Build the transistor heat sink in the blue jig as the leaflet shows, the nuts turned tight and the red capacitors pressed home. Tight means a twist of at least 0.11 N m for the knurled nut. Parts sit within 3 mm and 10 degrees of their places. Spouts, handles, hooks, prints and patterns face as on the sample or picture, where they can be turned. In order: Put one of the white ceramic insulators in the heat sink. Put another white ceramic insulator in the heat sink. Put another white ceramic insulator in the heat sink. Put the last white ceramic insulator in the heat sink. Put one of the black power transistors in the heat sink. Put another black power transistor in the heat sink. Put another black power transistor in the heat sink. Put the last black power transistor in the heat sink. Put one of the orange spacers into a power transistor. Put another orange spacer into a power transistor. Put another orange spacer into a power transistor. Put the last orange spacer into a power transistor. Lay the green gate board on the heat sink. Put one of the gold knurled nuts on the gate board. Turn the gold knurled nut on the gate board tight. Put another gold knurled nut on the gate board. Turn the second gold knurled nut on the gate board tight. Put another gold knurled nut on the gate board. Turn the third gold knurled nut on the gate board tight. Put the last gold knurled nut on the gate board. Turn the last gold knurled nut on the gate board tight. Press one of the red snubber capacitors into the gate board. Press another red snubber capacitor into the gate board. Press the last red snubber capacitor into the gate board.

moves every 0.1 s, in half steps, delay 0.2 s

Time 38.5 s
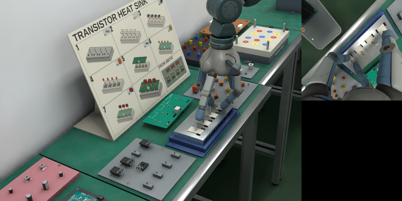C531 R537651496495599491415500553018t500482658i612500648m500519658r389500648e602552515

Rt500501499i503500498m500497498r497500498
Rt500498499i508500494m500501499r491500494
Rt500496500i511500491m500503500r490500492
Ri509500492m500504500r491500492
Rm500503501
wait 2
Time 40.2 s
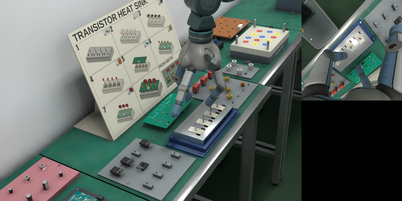C531 R521641486496600495415500553040t500471658i624500638m500529658r376500638e591553510

R404514439506500501500
R406520441506500501500
R417526447504502501500
R431530458504502501500
R455528472504500501500
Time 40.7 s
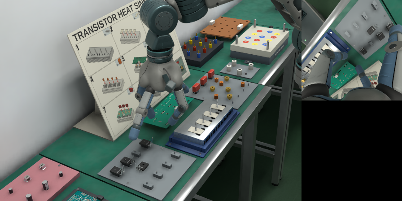C531 R496644470498600500416498554040t500470658i624500638m500529658r376500638e566563495

R478524487
R493514497
hold
hold
hold
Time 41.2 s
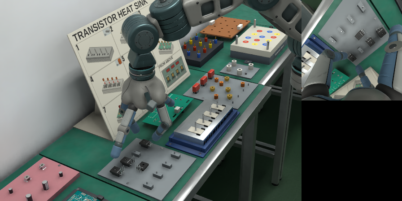C531 R488650465498600502416497554040t500470658i624500638m500529658r376500638e556570487

R500510502
R500522500
R500530500
R500530500
R500524502
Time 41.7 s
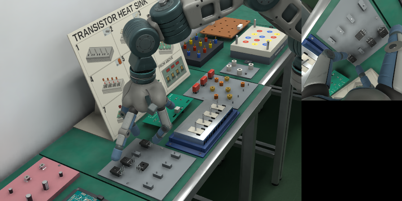C531 R488653465497600502416497554040t500470658i624500638m500529658r376500638e556570487

R500516500
R500508500
hold
hold
Rt500505500m500494500
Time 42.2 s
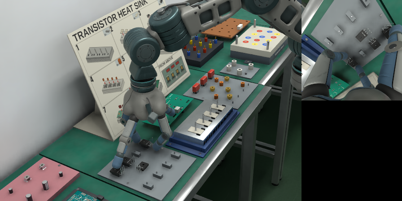C531 R488658465497600502416497554040t500470658i624500638m500529658r376500638e555572487

hold
Rt500505500m500494500
Rt500505500m500494500
Rt500501500m500497499
Rt500502498i497500503m500495497r502500501
Ri496500504r503500503
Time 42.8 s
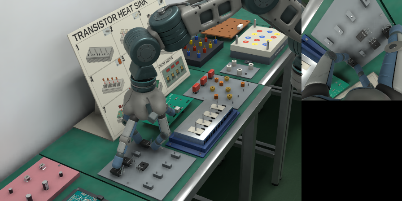C531 R488658465497600502416497554030t500476658i624500638m500524658r376500638e555572487

Ri495500504r505500504
Ri494500505r507500505
hold
Ri496500503m500496499r504500503
hold
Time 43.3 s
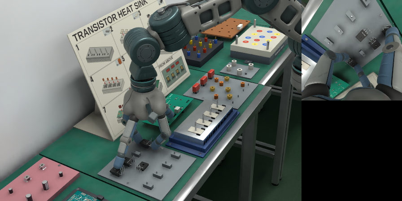C531 R488658465497600502416497554029t500476657i619500643m500524657r381500643e555572487

R500494500t500504499i496500503m500493498r502500502
R500486500t500505499i493500504m500492497r505500503
R506472499i493500505r507500504
R516456502502500498500i493500505r507500504
R539446504504500497500i494500504r504500503
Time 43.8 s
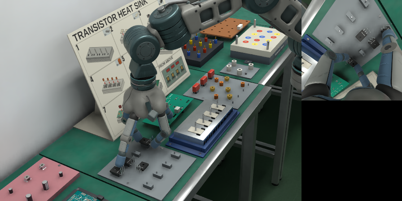C531 R488656465497600502416497554029t500476657i611500648m500523658r388500647e555571487

R565444505504500497500r503500502
R588450507506500497500i498500501r503500502
R602462509505500495500i498500501r504500503e578460525
R602478509505500495500e574468525
R592492509505502495500
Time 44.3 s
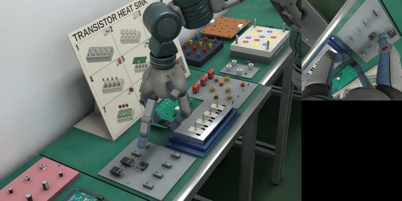C531 R503643466499600505416496554028t500476657i604500653m500523658r394500651e566562490

R570506506
R539516502
R516516502502500498500
hold
hold
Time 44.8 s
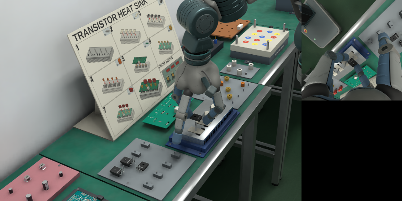C531 R521643468501600508416496555028t500476657i603500653m500523658r397500654e581556495

hold
hold
R498504500
R498508500
R498512500
R500512500
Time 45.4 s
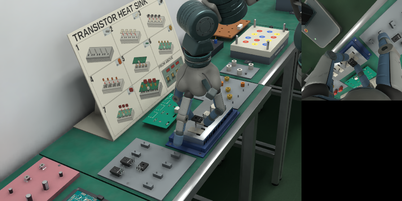C531 R521644468501600509416496554028t500476657i603500653m500523658r397500654e580556494

R500512502
R500514500
R500516500
R500516500
R502512500
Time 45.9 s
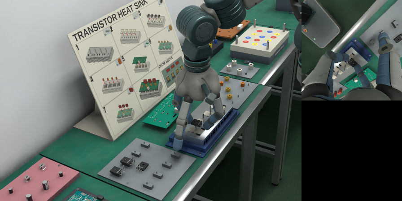C531 R521647468501600509416496554028t500476657i603500653m500523658r397500654e579557494

R500510500
R500506500
hold
hold
hold
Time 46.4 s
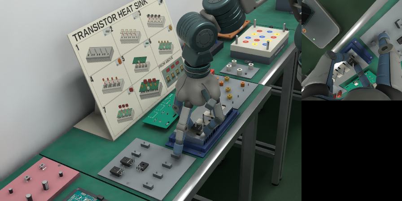C531 R521650468501600509416496554028t500476657i603500653m500523658r397500654e579558494

Rt500502499m500496498
Rt500501500m500501500
Rt500498500m500502500
Rt500496500m500504500
Rt500496500
Ri505500497m500503500r495500497
Ri513500492r487500492
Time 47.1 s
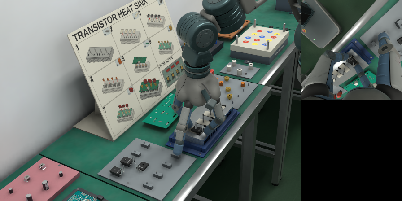C531 R521650468501600509416496554035t500473657i603500653m500527658r397500654e579558494

Ri514500490r486500491
Ri513500491r488500491
Ri508500493r492500494
Ri506500495r494500495
Ri504500496r495500495
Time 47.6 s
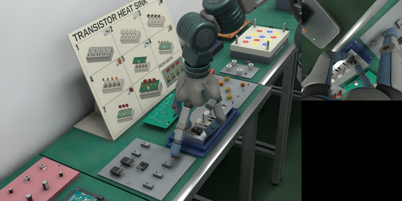C531 R521650468501600509416496554038t500471658i617500644m500529658r384500645e579558494

hold
R500498500i502500498
R500492500
R500484500r499500499
R498476498
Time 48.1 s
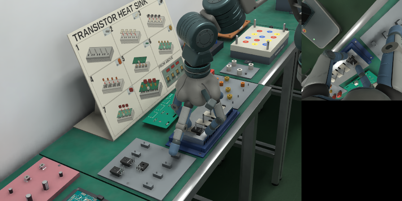C531 R521650468501600509416496554039t500471658i623500639m500529658r377500639e579558494

R491470495t500499500m500501500
R472472486498502500500
R452476473496502501500
R429484460496502503500
R418488451496502503500
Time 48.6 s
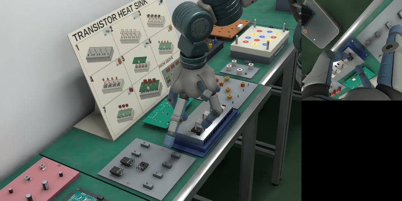C531 R517643466501600507417497555040t500471658i624500638m500529658r376500638e578557493

R412496450496504503500
R412500450497504505500
R412506450497502505500
R412510448497502505500
R414516450495502505500
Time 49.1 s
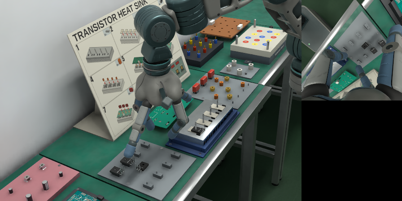C531 R495641453499600504418497557040t500471658i624500638m500530658r376500638e562565482

R416518452495502507500
R427524460497502505500
R442530466497502505500
R465528479
R485520492e489524496
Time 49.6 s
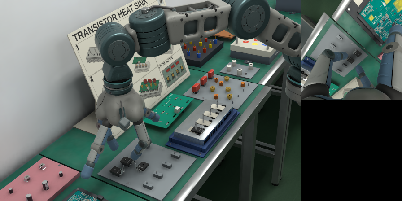C531 R474646441497600501419497559040t500471658i624500638m500530658r376500638e544578469

R495512497
R498506500
hold
hold
R500508500500502500500
R500520500
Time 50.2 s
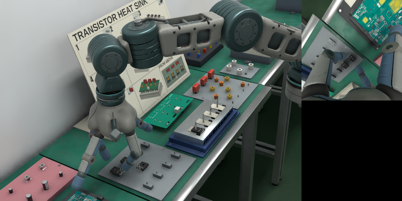C531 R471650439496600500420497559040t500471658i624500638m500530658r376500638e540584466

R500528502
R500530502
R500524502
R500516500
R500508500
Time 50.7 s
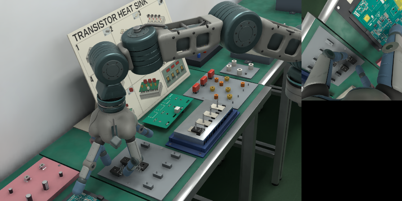C531 R471655439496600500420497560040t500471658i624500638m500530658r376500638e540586467

hold
hold
Rt500505500m500494500
hold
Rt500505500m500494500
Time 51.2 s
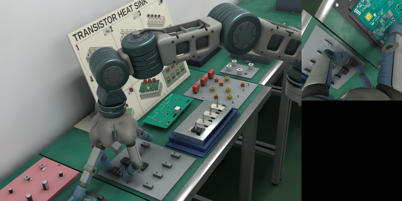C531 R471658439496600500420497560040t500471658i624500638m500530658r376500638e540586467

Rt500506500m500494500
Rt500501499m500497499
Rt500502498i498500502m500495497r502500502
Ri497500503r503500503
Rt500505499i496500504m500494498r504500504
hold
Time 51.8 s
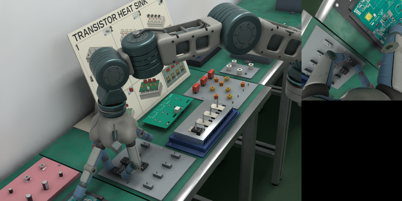C531 R471658439496600500420497560030t500476658i624500638m500524659r376500638e540586467

hold
Ri498500501r502500501
hold
R500494500t500505498i497500502m500490496r503500502
R500486500t500506498i493500505m500489496r507500505
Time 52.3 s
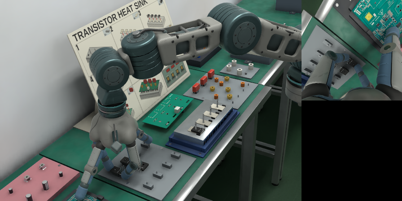C531 R471658439496600500420497560029t500477658i620500642m500524658r380500642e540586467

R507472503i493500505r507500505
R516458510i493500505r507500505
R534450525t500506497i493500505r507500505
R556450540i493500504r507500504
R576456551502500498500i493500504r507500504
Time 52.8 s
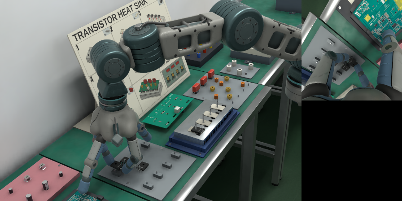C531 R472654440496600500420496560028t500477658i612500647m500523658r388500647e541583468

R585462556
R589472558
R592478561501502496500
R592482561503502495500
R590488560
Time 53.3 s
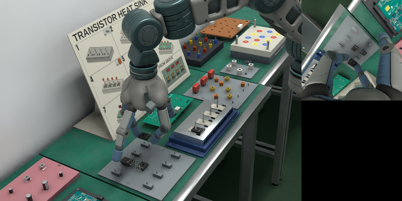C531 R488642451496600501420496560028t500477657i604500653m500524658r396500653e559567482

R592494561
R594498563501500496500
R587504558503500495500
R574512550
R554518537
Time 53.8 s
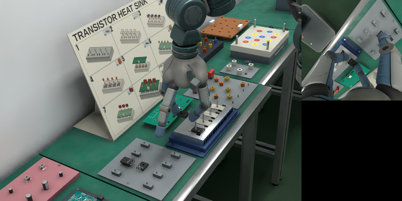C531 R515639469497600502420496560028t500477657i603500653m500524658r397500653e580556497

R529522520e516506514
R511518506
R502510502
hold
hold
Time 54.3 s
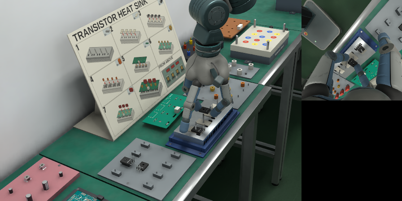C531 R527643477498600504420496560028t500477657i603500653m500524658r397500653e590554503

hold
R500502500
R500508500
R500510500
R500512500
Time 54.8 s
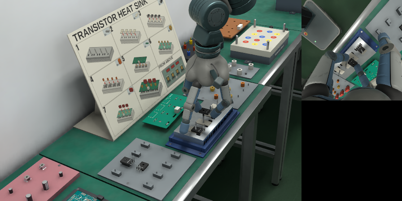C531 R527644477499600504420497560028t500477657i603500653m500524658r397500653e589554503

R500512500
R500514500
R500514500
R500516500
R500514500
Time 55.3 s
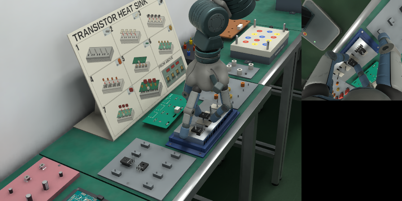C531 R527647477499600504420497560028t500477657i603500653m500524658r397500653e588555502

R500510500
hold
R500502500
hold
hold
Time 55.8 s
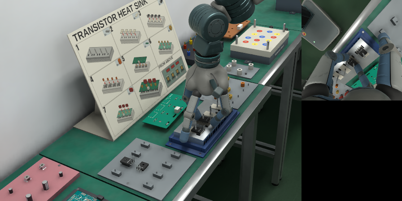C531 R527650477499600504420497560028t500477657i603500653m500524658r397500653e587555502

hold
Rt500503499m500494498
Rt500499500m500499500
Rt500498500m500502500
Rt500496500m500504500
Rt500495499i506500497m500506499r494500497
Rt500497500i512500492m500504499r488500492
Rt500499500i516500489m500502499r484500489
Ri513500490r487500490
Ri509500493m500499500r491500493
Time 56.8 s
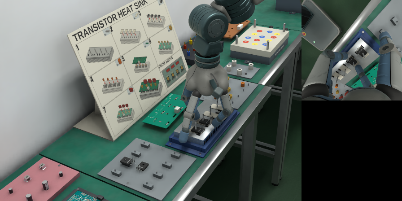C531 R527650477499600504420497560039t500471657i608500650m500529658r392500650e587555502

Ri506500495r494500495
hold
hold
R500492500
R500482500
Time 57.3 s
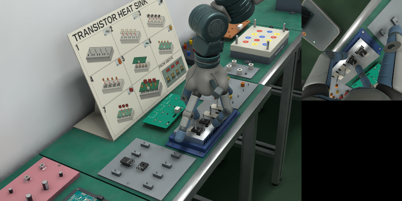C531 R527650477499600504420497560039t500471657i623500639m500528658r377500639e587555502

R498472498500502500500
R491470493500508500500t500506500m500494500
R472472478500526500500t500512500m500488500
R452474461498546500500t500512500m500488500
R436480447496560501500t500503499i499500501m500494498r501500501
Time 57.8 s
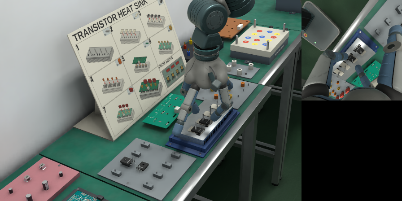C531 R525644476499600504423497564032t500474657i623500639m500526658r377500639e588555502

R429486442496566503500t500503500i501500499m500497500r499500499
R424494438499570504500t500503499i499500501m500495498r501500501
R422498437499570504500t500502500i501500499m500499500r499500499
R422504437497570505500t500502499i499500501m500496498r501500501
R424508436497570505500t500500501i501500499m500501501r499500499
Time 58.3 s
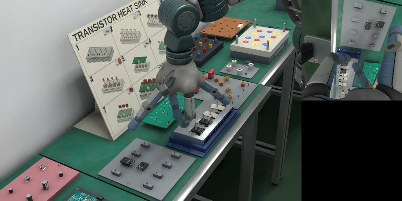C531 R508641461499600502470498595012t500484657i623500639m500515657r377500639e574559493

R424514438499570506500
R426522440499568506500
R438530448499562506500
R452536461501552504500
R472534478501534504500
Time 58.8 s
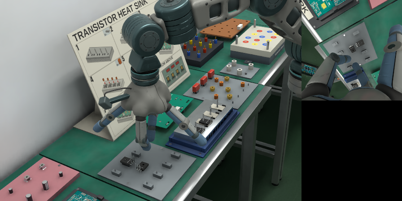C531 R488644445497600502531499595012t500484658i624500638m500515657r376500638e556569477

R491526491501518504500
R500514500500508502500
R500504500
hold
hold
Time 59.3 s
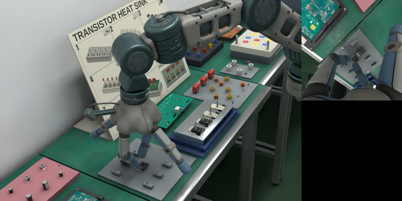C531 R483651441496600503552499585012t500484658i624500638m500516657r376500638e550575471

hold
R500508500
R500516500e503512506
R500520502500498500500
R500520502
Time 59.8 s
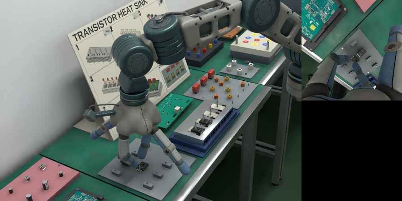C531 R483652441496600503552499585012t500484658i624500638m500516657r376500638e550576471

R500516500
R500514500
hold
hold
hold
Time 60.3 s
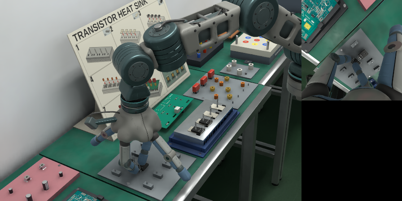C531 R483656441496600503551499586012t500484658i624500638m500516657r376500638e549578471

Rt500506500m500495500
hold
Rt500506500m500495500
Rt500506500m500495500
Rm500495500
Rt500503498i499500501m500497498r501500501
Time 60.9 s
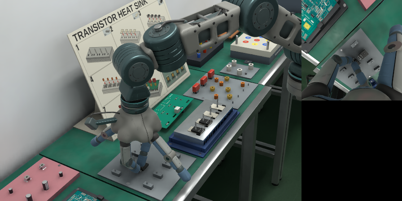C531 R483656441496600503551500586001t500491658i624500638m500511658r376500638e549578471

Ri496500504m500496497r504500504
Ri494500505r506500505
Ri494500505r506500505
R500498500t500503498m500495497
R500490500t500505498i493500505m500493497r507500505
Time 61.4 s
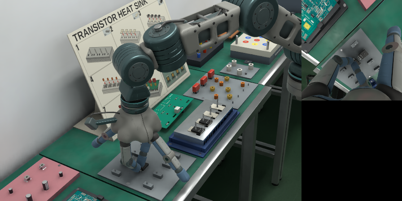C531 R483656441496600503551500586000t500493657i620500642m500509657r380500642e549578471

R502480502500498502500i493500505r507500505
R509466507500488502500i493500505r507500505
R516456514500476500500i493500505m500493496r507500505
R526454523500468498500i493500505r507500505
R537460529500464500500
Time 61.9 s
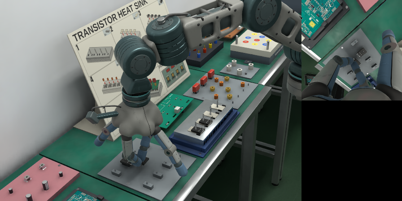C531 R484651442495600503546500589000t500493657i611500648m500509657r389500648e551576472

R543466534500462500500
R546470538500462500500
R546476538500462498500i501500499r500500499
R548480539500462498500
R548482539500462498500i500500499r501500500
